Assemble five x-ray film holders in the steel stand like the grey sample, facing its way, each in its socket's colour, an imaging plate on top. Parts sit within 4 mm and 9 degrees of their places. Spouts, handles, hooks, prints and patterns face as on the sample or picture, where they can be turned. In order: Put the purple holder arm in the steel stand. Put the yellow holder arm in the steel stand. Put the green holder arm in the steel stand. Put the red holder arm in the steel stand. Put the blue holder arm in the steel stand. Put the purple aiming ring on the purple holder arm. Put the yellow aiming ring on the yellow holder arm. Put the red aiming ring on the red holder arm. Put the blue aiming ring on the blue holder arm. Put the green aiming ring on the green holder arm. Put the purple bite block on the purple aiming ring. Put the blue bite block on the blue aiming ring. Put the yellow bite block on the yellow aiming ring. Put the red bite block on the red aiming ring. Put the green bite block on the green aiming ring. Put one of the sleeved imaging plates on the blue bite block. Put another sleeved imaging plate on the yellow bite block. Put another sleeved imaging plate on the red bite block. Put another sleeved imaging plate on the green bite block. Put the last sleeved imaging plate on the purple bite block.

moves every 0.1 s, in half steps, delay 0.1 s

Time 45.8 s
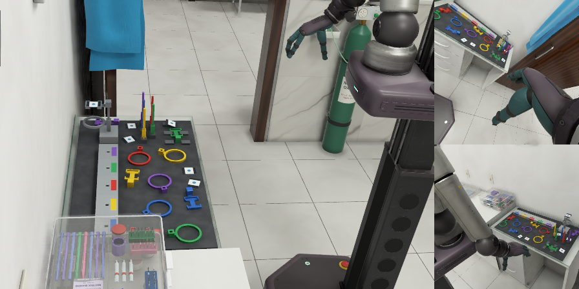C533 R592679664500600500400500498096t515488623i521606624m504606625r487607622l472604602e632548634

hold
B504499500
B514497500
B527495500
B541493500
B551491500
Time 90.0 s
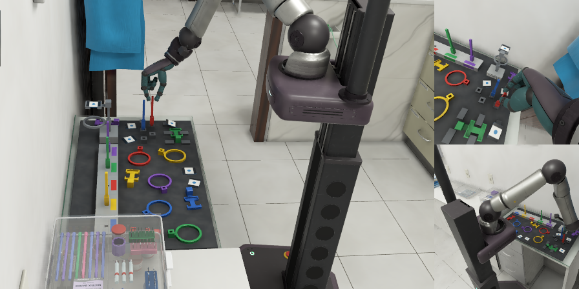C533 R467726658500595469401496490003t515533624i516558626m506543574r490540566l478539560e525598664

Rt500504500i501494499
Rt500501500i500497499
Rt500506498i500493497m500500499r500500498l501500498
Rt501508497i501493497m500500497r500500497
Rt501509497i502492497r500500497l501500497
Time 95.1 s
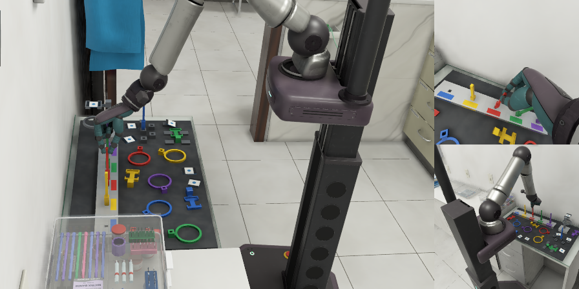C533 R444720565497595469401494491000t515536624i516553626m506545564r490542557l479541553e506594601

R502520502
R500522502
R500518502
R502512502
R502506502
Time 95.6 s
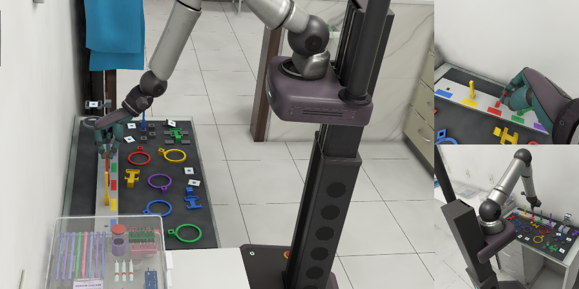C533 R444725565497595469401494492000t515536624i516553626m506545564r490542557l479541553e504597600

hold
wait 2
Rt500504499i500496499
R502498502t499500500i500500501
Rt500498500i500502500
Rt500495500i500503499
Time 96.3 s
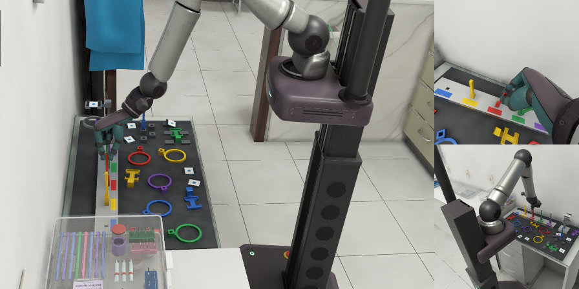C533 R444725565497595469401494492000t515536624i516555627m506545564r490542557l479541553e504598600

Rt500489500i498513499m500499503r500500502l500500502
Rt500486500i498520499m500499506l500500503
Rt500493500i499513499r500497504l500500503
Ri500504500m500501504r500497504l501498503
Rm500500502l501498503
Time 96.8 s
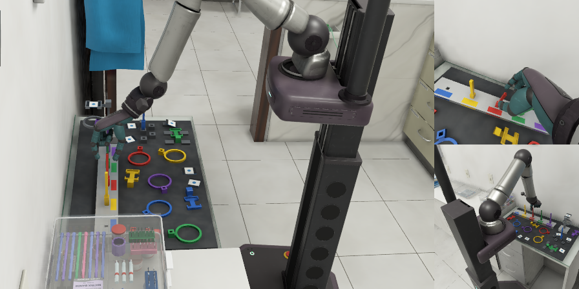C533 R444726565497595469401494492020t515523624i515571625m507543570r490540561l478541556e504598600

Rt500501500m500500502r500500502l500499503
Rm500500502r500500502
Rm500500502
R502496502m500500502r500501501
R503478503r500501501
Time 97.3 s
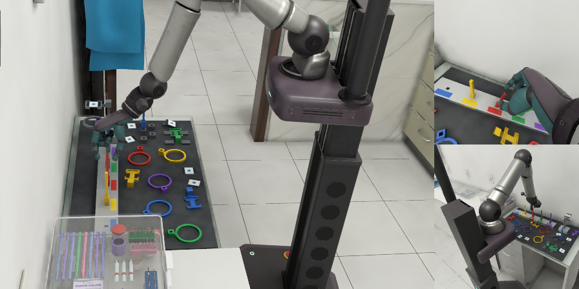C533 R444726565497595469401494492018t515524624i515570626m507543573r490539565l478539559e504598600

R504458507
R509452533506500501500
R514460564513500501500
R521476598521500502500r500500501
R526484617525500503500
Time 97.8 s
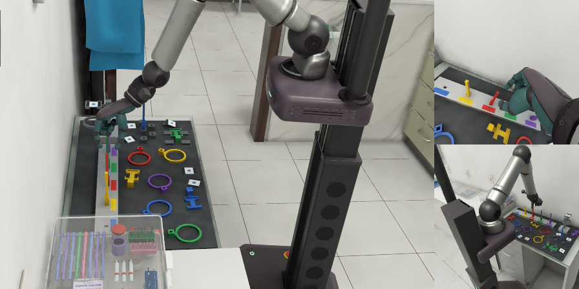C533 R445718571497596473401494491018t515524624i515570626m507543574r490540565l478539559e508592602

R528488629527500502500e524470505
R531488630529500502500e521474504
R531490630529502502500
R529490631529502502500
R529490631529502502500
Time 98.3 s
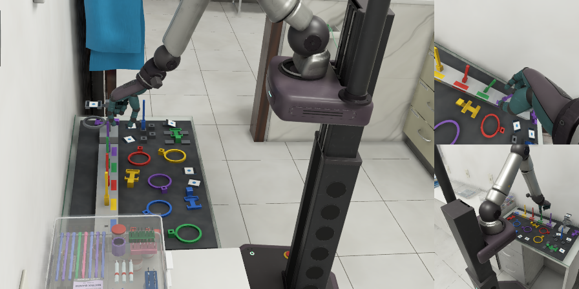C533 R451716599495600493401494491018t515524624i515570626m507543574r491540566l478539559e513585604

R529490631529500502500
R530490630529500502500
R530490630529500502500
R530490630529500502500
R528492627529500502500
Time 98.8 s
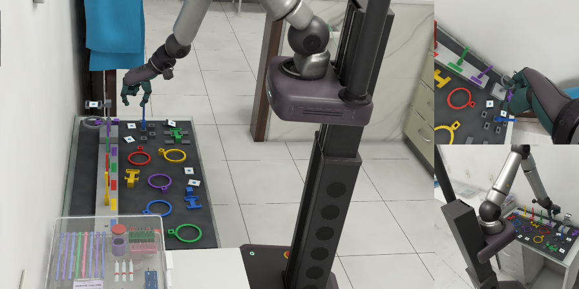C533 R457714628494599514401495490018t515524624i515570626m507543574r491540566l478539559e515583607

R525498615527500500500
R523506595523500501500
R516522562515500501500
R509534533
R505532513
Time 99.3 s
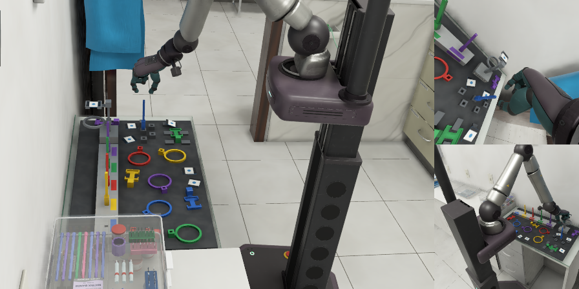C533 R461716649493595530401496489018t515524624i515570626m507543574r491540566l478539559e512586610

hold
hold
hold
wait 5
R502500498
hold
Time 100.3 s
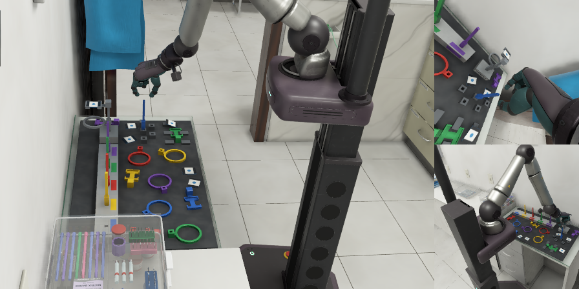C533 R461719650493595530401496489018t515524624i515570626m507543574r491540566l478539559e509589610

hold
hold
R502510498t500505500i500494500
R499520496502500500500
R499530496t500505500i500494500
R500534498t500504500i501494500e476536485
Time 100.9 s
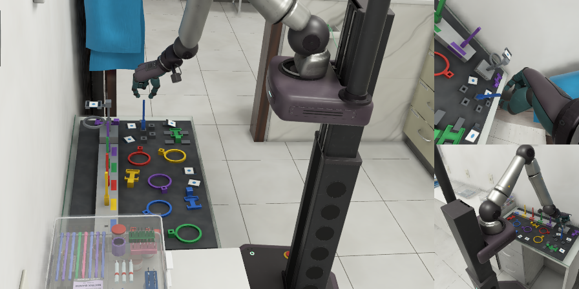C533 R461721649493595530401496489012t515527624i515566626m507543574r491540566l478539559e508591609

R502530502t500504500i501494500
R502520502t500504500i501494500
R502510502t500504500i501494500
Rt500504500i501494500
Rt500504500i501494499
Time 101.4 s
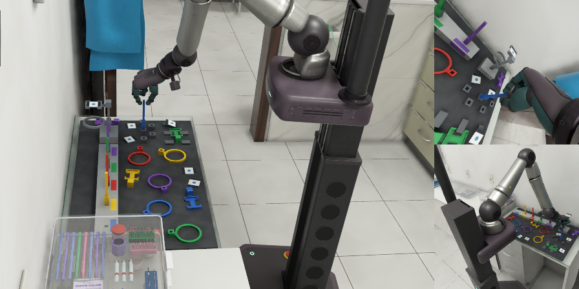C533 R461726649493595531401496489002t515533624i516557626m507543574r491540566l478539559e504596607

Rt500505500i500495499
Rt500504499r500500499
Rt501507497i501492497m500500497r500500497l501500498
hold
Rt501509497i502490497m500500497r500500497l501500497
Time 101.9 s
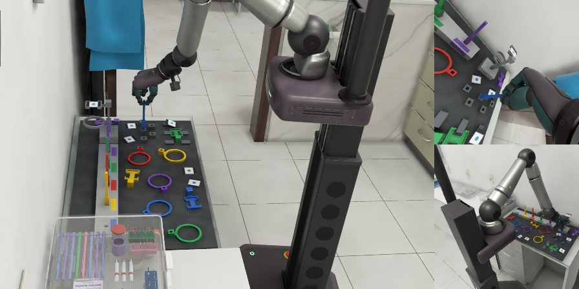C533 R461726649493595531401496489000t515536625i516554626m507544573r491540565l479539559e504597607

R502488502i501491498m500500497r500500497
R502466502m500500497l500500498
R505452485m500500497r500500497l500500498
R507452458
R512464422t501509498i501493498m500500497r499501498l500501498
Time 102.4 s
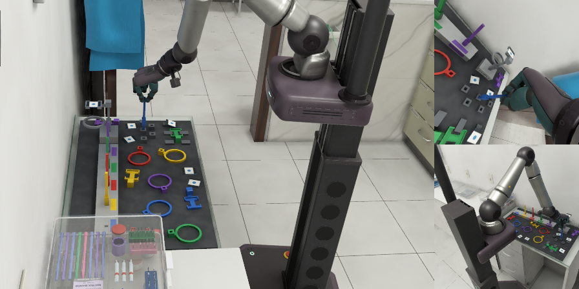C533 R461722648493595531401496489000t515535624i517552626m507544568r491540561l479540555e507593607

R513478393
R515486374
R516492368m500501499r500501499l500501499
R516492368
R516492368
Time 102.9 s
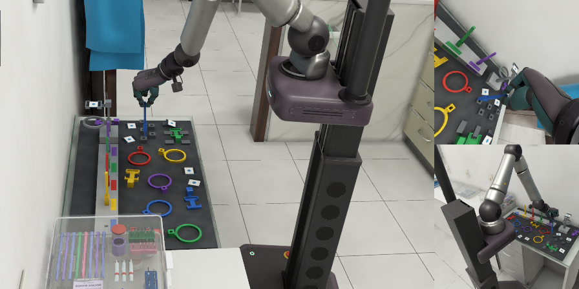C533 R463717627493595531401496489000t515535625i516552626m507544565r490541559l478541553e514587589

R514492366t501510497r500501499
R510492367
R506494366
R500494369
R496492368
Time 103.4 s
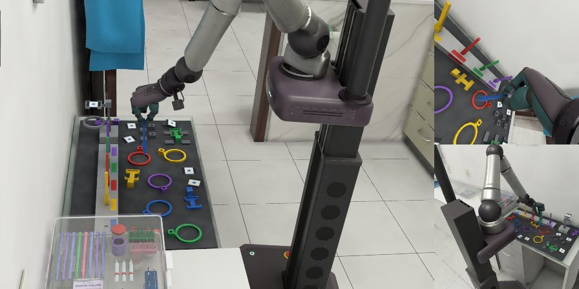C533 R465716598493595531401496489000t515535625i516552626m507545565r490542557l478541552e528588564

R490492369
R486492368
R480492369
R475492368
R471492369
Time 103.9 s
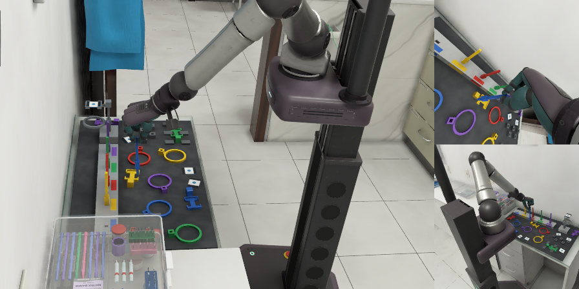C533 R463715570493595531401496489000t515535625i516552626m507545565r490542557l478541552e546597543

R469492370
R468490370
R468490370
R468492372498500500500
R470496382
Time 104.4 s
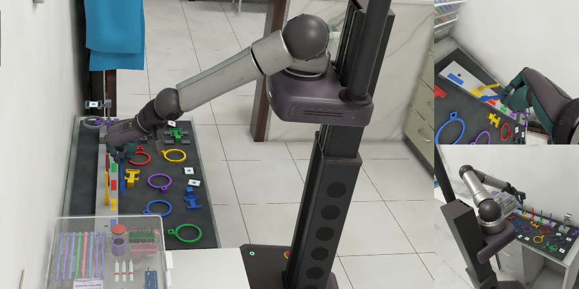C533 R456713541493595531401496489000t515535625i516552626m507545565r490542557l478541552e560615529

R474502399
R482514426
R491530459
R497532484
R500522498
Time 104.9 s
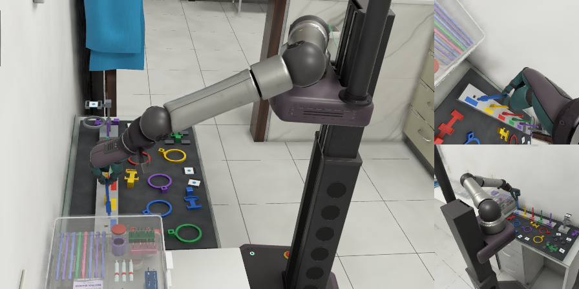C533 R451715521493595531401496489000t515535625i516552626m507545565r490542557l478541552e560628526

hold
hold
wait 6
R503498503
hold
hold
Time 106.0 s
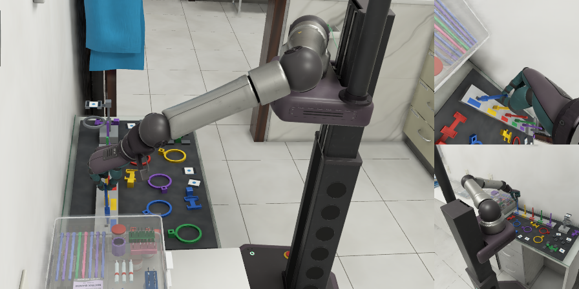C533 R450718521493595531401496489000t515535625i516552626m507545565r490542557l478541552e559630526

hold
R502500502499502504500
R504502501498506509500
R504506501
R504510501
R503512503
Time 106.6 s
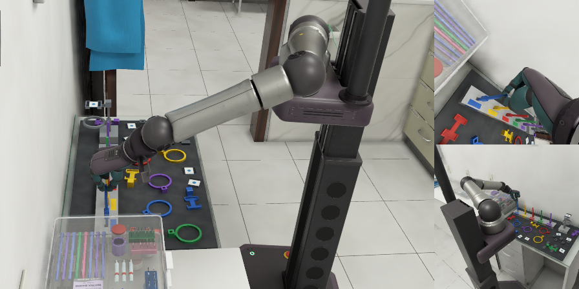C533 R451719520490595530401493492000t515535625i516552626m507545565r490542557l478541552e561633525

R501514504
R503516503
R502518502
R502520502
R502518502
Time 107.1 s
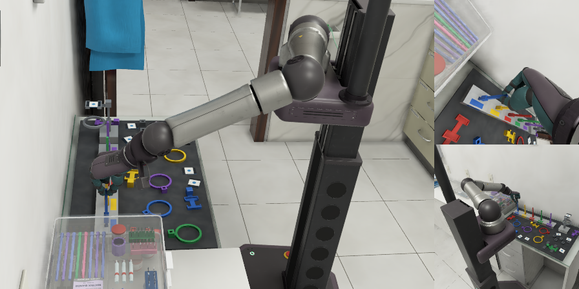C533 R451723521490595530401492492000t515535625i516552626m507545565r490542557l478541552e561635525

R502514502
hold
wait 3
R500498502t501505499i500497499
R500496502t500499500i500501500
Rt500498500i500502500
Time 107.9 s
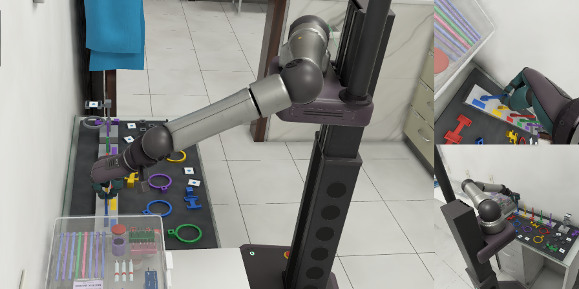C533 R451725520490595530401492492000t515535625i516553626m507545565r490542557l478541552e561637525

Rt500496499i499504500
Rt500491499i498515500m500499502r500500502l500500502
Rt501485499i499519498m500499505l500499504
Rt501491500i499517499m500500506r500499506
Rt500499500i499508499l501498503
